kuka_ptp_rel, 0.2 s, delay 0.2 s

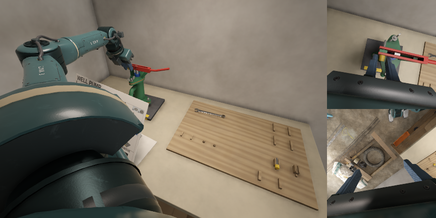R joints -4 119 19 109 122 -93 26, 357 -382 429, 0 0 -100, 0 100 0, 110. L joints 81 92 -86 55 -83 57 -8, 374 788 255, 43 25 -87, 51 -86 0, 21. Torso joints 480. Base. Head 54 40. Camera 79 69 617, 45 62 -64, 81 -58 0

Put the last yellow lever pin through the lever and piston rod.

R: PTP_REL {A1 -0.43, A2 0.26, A3 0.16, A4 -0.21, A5 0.10, A6 0.18, A7 -0.08}
L: PTP_REL {A1 0.47, A2 1.94, A3 2.75, A4 7.07, A5 -4.32, A6 2.82, A7 6.04}
L: GRIP(25.7)
